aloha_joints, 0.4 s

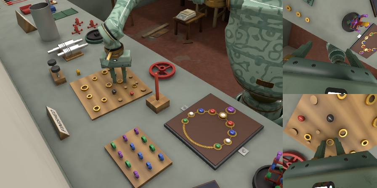R joints 96 85 -97 104 115 -95 14, 417 -484 883, 1 0 -100, 56 -83 0, 30. L joints 121 51 -90 108 153 -127 104, 457 242 1087, 0 0 -100, 0 -100 0, 110. Torso joints 274. Base. Camera 944 49 1450, -58 -47 -66, -57 82 -8
[2.107, 0.896, -1.563, 1.886, 2.665, -2.215, 1.810, 1.00, 1.681, 1.486, -1.692, 1.819, 2.014, -1.655, 0.242, 0.28, 0.274, 0.000, 0.000, 0.000]

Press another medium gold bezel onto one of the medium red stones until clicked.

[2.107, 0.896, -1.563, 1.886, 2.665, -2.215, 1.810, 1.00, 1.680, 1.487, -1.693, 1.817, 2.013, -1.654, 0.239, 0.00, 0.274, 0.000, 0.000, 0.000]
